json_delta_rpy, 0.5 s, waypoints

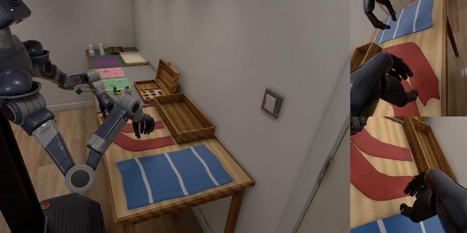R 481 -146 898, -1 -1 -100, 67 74 -1, 24, tips 16 29 123, 21 67 125, 4 70 125, -12 71 122, -27 73 109. L 365 77 865, 2 -3 -100, -52 85 -3, 30, tips 15 -24 124, 21 -69 125, 4 -70 125, -12 -71 122, -27 -73 109. Base. Camera 280 -1014 1507, 34 80 -50, 93 -37 4

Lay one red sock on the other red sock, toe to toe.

{"right": {"position": {"x": 72.1, "y": 56.4, "z": 2.5}, "rotation": {"roll": 0.3, "pitch": -0.3, "yaw": 24.1}, "grip": 0.33, "thumb": {"thumb_x": -1.1, "thumb_y": -6.1, "thumb_z": 1.0}, "index": {"index_x": 0.0, "index_y": 3.8, "index_z": 0.7}, "middle": {"middle_x": 0.0, "middle_y": 0.6, "middle_z": 0.2}, "ring": {"ring_x": 0.0, "ring_y": -0.1, "ring_z": 0.0}, "little": {"little_x": 0.1, "little_y": -0.2, "little_z": 0.0}}, "left": {"position": {"x": 0.0, "y": 0.3, "z": -5.5}, "grip": 0.34, "thumb": {"thumb_x": 0.0, "thumb_y": 0.7, "thumb_z": 0.5}, "index": {"index_x": 0.0, "index_y": -1.6, "index_z": 0.5}, "middle": {"middle_x": 0.0, "middle_y": -0.3, "middle_z": 0.5}, "ring": {"ring_x": 0.0, "ring_y": 0.1, "ring_z": 0.0}, "little": {"little_x": 0.1, "little_y": 0.1, "little_z": 0.0}}}
